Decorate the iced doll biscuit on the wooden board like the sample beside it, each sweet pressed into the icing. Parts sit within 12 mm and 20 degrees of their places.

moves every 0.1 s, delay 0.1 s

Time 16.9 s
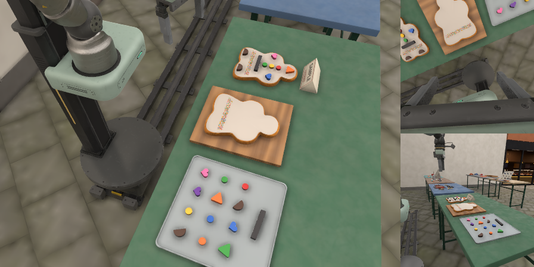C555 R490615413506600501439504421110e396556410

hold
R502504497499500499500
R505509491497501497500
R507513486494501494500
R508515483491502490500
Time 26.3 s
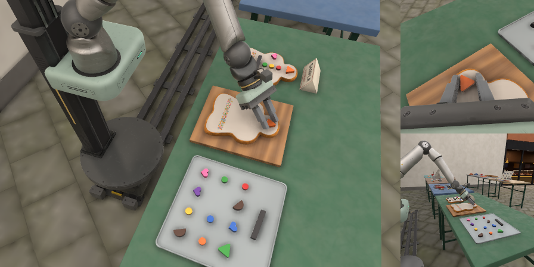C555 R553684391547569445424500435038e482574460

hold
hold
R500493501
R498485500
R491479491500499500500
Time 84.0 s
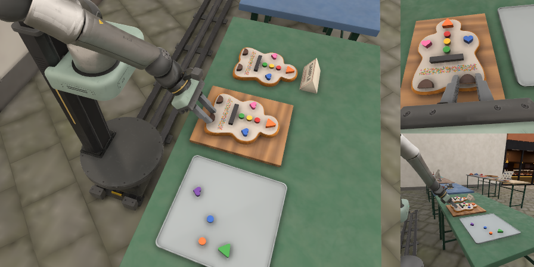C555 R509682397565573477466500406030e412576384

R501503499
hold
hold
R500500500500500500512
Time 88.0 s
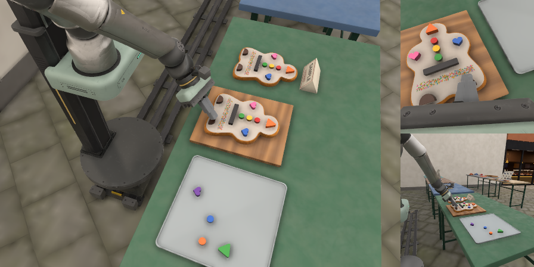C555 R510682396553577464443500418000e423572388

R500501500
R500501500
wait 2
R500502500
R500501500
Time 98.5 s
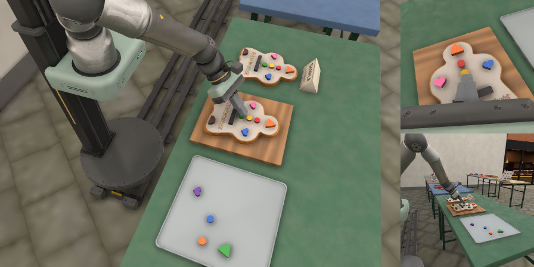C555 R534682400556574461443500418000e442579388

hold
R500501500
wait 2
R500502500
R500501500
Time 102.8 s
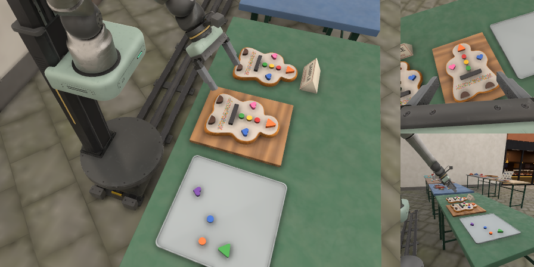C555 R518653410553576463443500418110e418551417

hold
hold
hold
hold
hold
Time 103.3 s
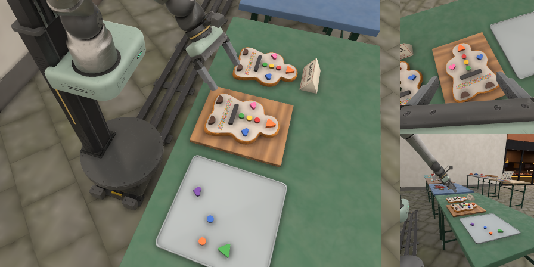C555 R518653410553576463443500418110e418551417

done
